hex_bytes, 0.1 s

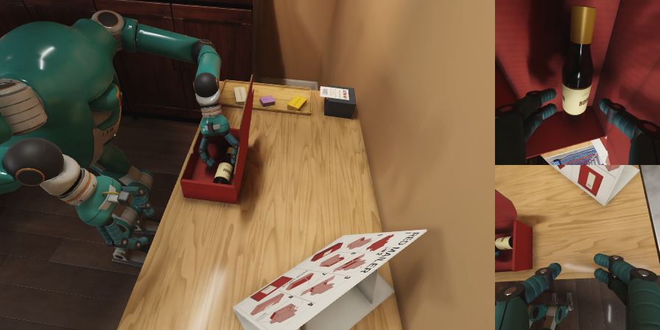R -205 525 309, 44 89 8, -16 17 -97, 45, tips 0 -31 146, 12 31 147, -12 31 147. L -64 653 620, 18 88 -44, 96 -26 -13, 59, tips 0 39 146, 12 -37 147, -12 -37 147. Base. Camera 1499, 2 73 68, 100 -3 0

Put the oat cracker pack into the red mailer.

800800800800800800A358008008008008008008008008008137FF6E680580581E7E1800800800800800800800800800800800800
